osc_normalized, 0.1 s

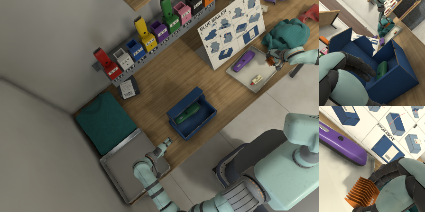R 457 -398 86, 0 0 -100, 98 -19 0, 42, tips 13 12 105, 18 66 105, 4 66 105. L 409 352 120, 13 -40 -91, -28 86 -42, 53, tips 13 -6 105, 18 -72 106, 4 -72 105. Base. Camera 146 317 1268, 38 -5 -92, -56 -81 -19

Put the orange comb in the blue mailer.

[0.001, 0.002, 0.001, 0.000, 0.000, 0.000, 0.34, 0.000, 0.000, 0.000, 0.000, 0.000, 0.000, 0.000, 0.000, 0.000, 0.000, 0.000, 0.000, 0.000, 0.000, 0.000, -0.32, 0.000, 0.000, 0.000, 0.000, 0.000, 0.000, 0.000, 0.000, 0.000, 0.000, 0.000, 0.000]
